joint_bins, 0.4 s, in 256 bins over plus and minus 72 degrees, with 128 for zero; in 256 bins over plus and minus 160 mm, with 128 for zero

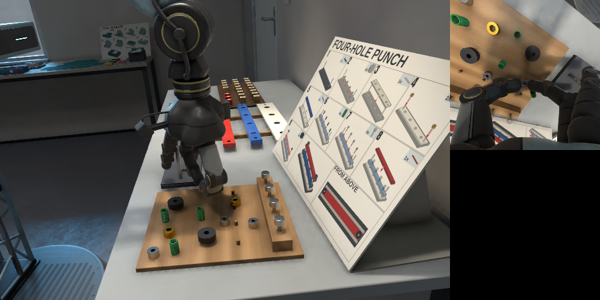R joints 36 55 18 99 -25 32 -123, 680 -246 46, -2 5 -100, -50 86 5, 11, tips 0 -19 157, 30 114 166, 0 15 160, -30 114 166. Torso joints 590. Base. Camera 768 -801 360, -7 91 -40, 100 4 -8

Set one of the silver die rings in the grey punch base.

128 127 128 128 128 129 128 12 128 128 128 128 128 128 128 128 128 128 128 128 128 128 128 128
